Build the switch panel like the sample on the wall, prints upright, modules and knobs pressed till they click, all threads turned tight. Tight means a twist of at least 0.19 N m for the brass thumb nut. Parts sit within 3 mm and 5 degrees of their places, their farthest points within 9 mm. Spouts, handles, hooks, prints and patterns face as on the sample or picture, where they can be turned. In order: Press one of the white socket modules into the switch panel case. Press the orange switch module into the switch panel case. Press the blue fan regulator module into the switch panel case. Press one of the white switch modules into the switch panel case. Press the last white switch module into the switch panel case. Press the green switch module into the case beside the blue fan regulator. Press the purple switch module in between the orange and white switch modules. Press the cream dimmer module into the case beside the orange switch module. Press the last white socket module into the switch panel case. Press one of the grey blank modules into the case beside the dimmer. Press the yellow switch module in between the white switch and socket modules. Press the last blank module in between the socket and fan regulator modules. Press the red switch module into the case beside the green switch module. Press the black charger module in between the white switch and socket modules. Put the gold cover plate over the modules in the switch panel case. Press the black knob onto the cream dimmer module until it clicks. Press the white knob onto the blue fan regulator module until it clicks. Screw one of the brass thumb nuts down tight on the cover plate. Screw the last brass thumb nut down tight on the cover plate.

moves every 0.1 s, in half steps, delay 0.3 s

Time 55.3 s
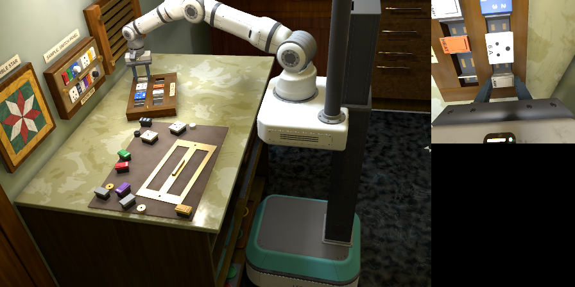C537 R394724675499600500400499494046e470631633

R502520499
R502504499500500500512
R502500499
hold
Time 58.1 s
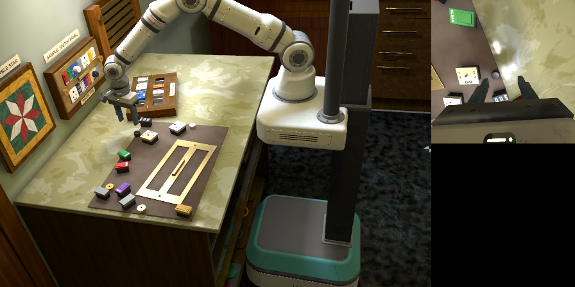C537 R395718577500600500414499550062e470603584

R500510406497516499500
R500514436498512501500
R502512467
R501508486500502500500
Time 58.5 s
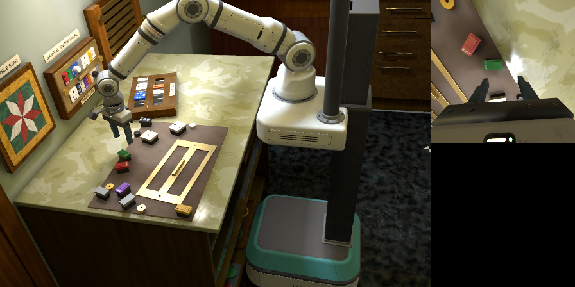C537 R395719550500600500423500564062e470606569

hold
hold
R500500500
hold
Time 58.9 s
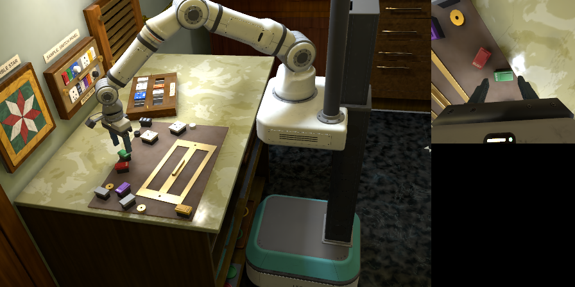C537 R395721544500600500425500567062e469608564

hold
R500504500
R499510498
R499522498498502501500
R500530500
R501528502
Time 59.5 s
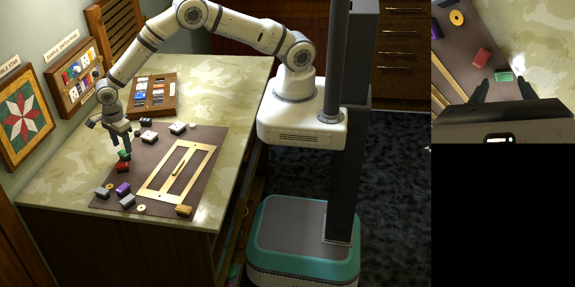C537 R395721544500600500425500567062e469609564

R500518500500500500460
R500508500500500500460
R500502500500500500460
R500500500500500500460
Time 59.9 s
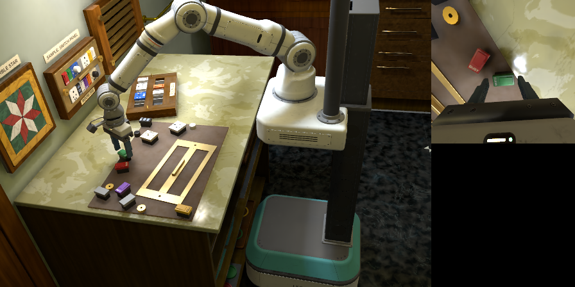C537 R395727544500600499426500567062e468612564

R500498500500500500460
R500498500500500500490
R500498500500500500490
R501490502500498500490
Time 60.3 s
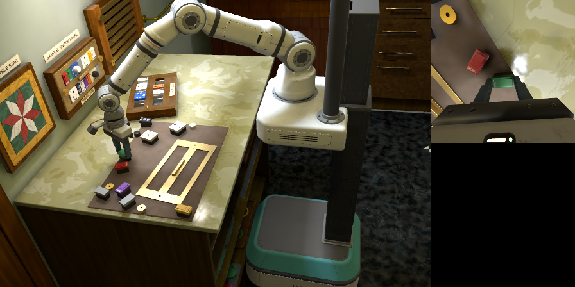C537 R395728544500600499426500567047e467612564

R502476508
R501450527500494500500
R501432550500488500500
R504436585500478500500
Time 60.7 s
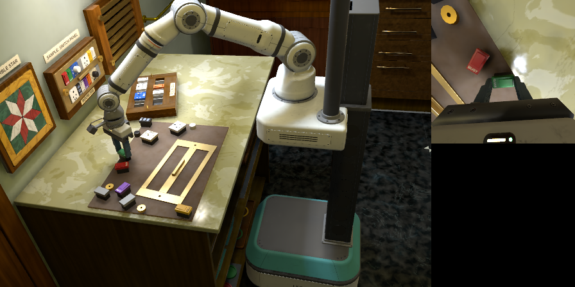C537 R395727544500600500425500567046e467612564

R506452612502470499500
R504472633502464499500
R505488642502462499500
R505500647500462500500
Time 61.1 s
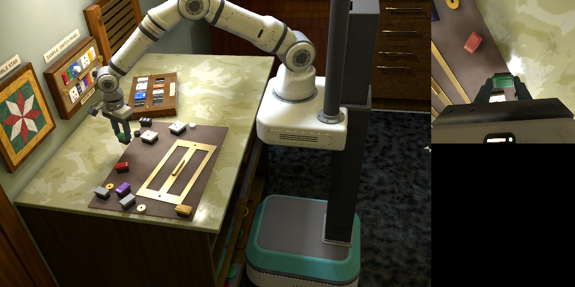C537 R396715557499600499418500558046e471604570

R505500647500460500500
R505500647502460499500
R506500644502462499500
R504502638502464499500
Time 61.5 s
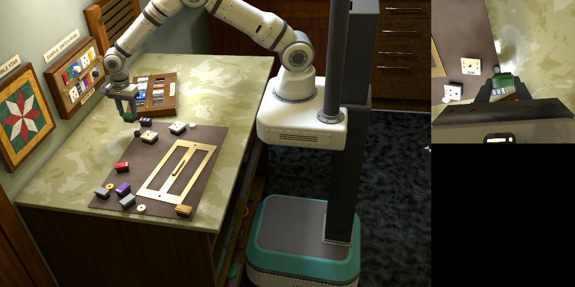C537 R396712586499600499406500534046e473600585

R505502626500466500500
R505506598500472500500
R502508568503482501500
R500510537503490501500
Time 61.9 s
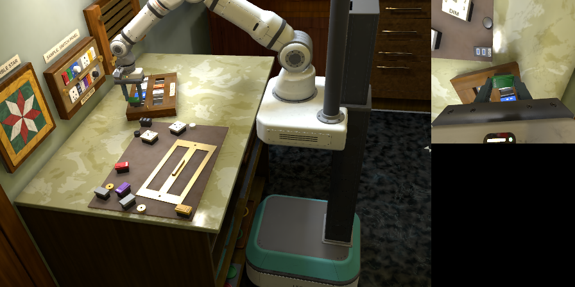C537 R397712616500600499400500507046e473601600

R499506514
hold
hold
hold
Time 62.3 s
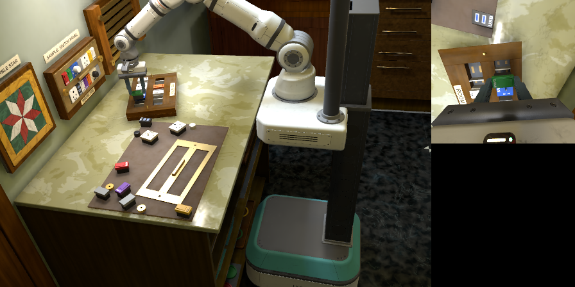C537 R397714628500600500400500495046e473604608

hold
R500504500
R500512500
R500518500499498498500
R502520499
